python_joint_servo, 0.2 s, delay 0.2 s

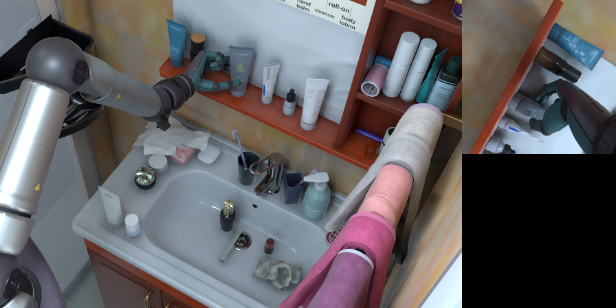R joints -38 63 -12 81 24 -45 -87, 743 279 479, 90 -40 -18, 41 91 0, 39, tips 15 20 124, 24 74 126, 6 74 125, -10 40 66, -21 39 59. Torso joints 939. Camera 113 -543 1542, 37 47 -80, 82 -57 4
arm.servo_j([-0.656, 1.102, -0.213, 1.417, 0.416, -0.778, -1.523])
arm.gripper.move(0.039)
arm.move_thumb(0.015, 0.020, 0.124)
arm.move_index(0.024, 0.074, 0.126)
arm.move_middle(0.006, 0.074, 0.125)
arm.move_ring(-0.010, 0.040, 0.066)
arm.move_little(-0.021, 0.039, 0.059)
torso.move(0.939)

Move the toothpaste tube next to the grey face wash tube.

arm.servo_j([-0.621, 1.000, -0.190, 1.706, 0.118, -1.008, -1.377])
arm.gripper.move(0.040)
arm.move_thumb(0.014, 0.020, 0.124)
arm.move_index(0.023, 0.074, 0.126)
arm.move_little(-0.021, 0.039, 0.060)
torso.move(0.937)
